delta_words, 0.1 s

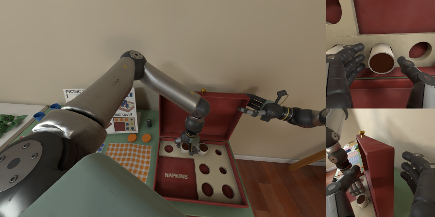R 371 385 402, -90 6 43, 44 17 88, 84, tips 0 -52 145, 23 50 147, 0 50 147, -23 50 147. L 129 621 299, -1 100 0, -98 -1 19, 66, tips 0 44 145, 23 -40 147, 0 -40 147, -23 -40 147. Base. Head 32 46. Camera 680, 0 72 70, 100 0 0

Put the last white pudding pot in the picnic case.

R right 1 near 1 close 3t500504500i500499500m500498500r500498500 L up 1 away 1 open 1t500501500i500497500m500497500r500497500 B500500500 E499500
